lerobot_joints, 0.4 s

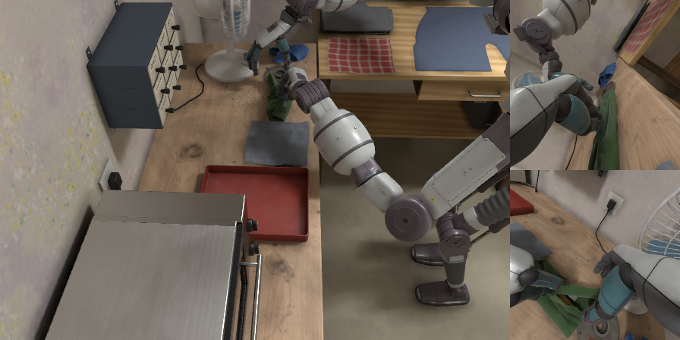R joints 82 59 -57 106 59 -62 34, 760 -275 911, -4 10 -99, 98 21 -2, 91, tips 21 2 153, 30 113 155, 6 113 154. L joints 62 18 -47 103 54 -46 -44, 712 -182 872, 49 -36 -79, 1 91 -41, 0, tips 20 -44 154, 29 -60 154, 7 -56 152. Torso joints 435. Base. Camera 677 1075 1855, 8 -67 -74, -100 -7 -4
{"right_j1.pos": 82.1, "right_j2.pos": 59.1, "right_j3.pos": -57.3, "right_j4.pos": 106.4, "right_j5.pos": 59.4, "right_j6.pos": -62.2, "right_j7.pos": 34.3, "right_grip.pos": 76, "right_thumb_x.pos": 21.1, "right_thumb_y.pos": 2.1, "right_thumb_z.pos": 153.2, "right_index_x.pos": 30.0, "right_index_y.pos": 113.2, "right_index_z.pos": 154.7, "right_middle_x.pos": 5.7, "right_middle_y.pos": 113.4, "right_middle_z.pos": 154.3, "left_j1.pos": 62.4, "left_j2.pos": 17.9, "left_j3.pos": -47.1, "left_j4.pos": 103.0, "left_j5.pos": 54.5, "left_j6.pos": -46.1, "left_j7.pos": -44.4, "left_grip.pos": 0, "left_thumb_x.pos": 20.3, "left_thumb_y.pos": -43.6, "left_thumb_z.pos": 154.4, "left_index_x.pos": 29.2, "left_index_y.pos": -60.2, "left_index_z.pos": 153.9, "left_middle_x.pos": 6.6, "left_middle_y.pos": -56.4, "left_middle_z.pos": 152.4, "t1.pos": 435.1, "forward.pos": 0.0, "left.pos": 0.0, "turn_left.pos": 0.0}

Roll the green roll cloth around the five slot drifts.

{"right_j1.pos": 82.6, "right_j2.pos": 57.9, "right_j3.pos": -57.5, "right_j4.pos": 105.6, "right_j5.pos": 58.4, "right_j6.pos": -63.3, "right_j7.pos": 35.2, "right_grip.pos": 76, "right_thumb_x.pos": 21.2, "right_thumb_y.pos": 2.2, "right_thumb_z.pos": 153.3, "right_index_x.pos": 30.0, "right_index_y.pos": 113.6, "right_index_z.pos": 154.7, "right_middle_x.pos": 5.7, "right_middle_y.pos": 113.7, "right_middle_z.pos": 154.3, "left_j1.pos": 61.8, "left_j2.pos": 17.8, "left_j3.pos": -46.7, "left_j4.pos": 103.0, "left_j5.pos": 54.8, "left_j6.pos": -45.2, "left_j7.pos": -44.3, "left_grip.pos": 0, "left_thumb_x.pos": 24.4, "left_thumb_y.pos": -73.3, "left_thumb_z.pos": 143.6, "left_index_x.pos": 28.8, "left_index_y.pos": -45.5, "left_index_z.pos": 147.5, "left_middle_x.pos": 6.8, "left_middle_y.pos": -53.0, "left_middle_z.pos": 150.5, "t1.pos": 435.1, "forward.pos": 0.1, "left.pos": 0.0, "turn_left.pos": 0.0}
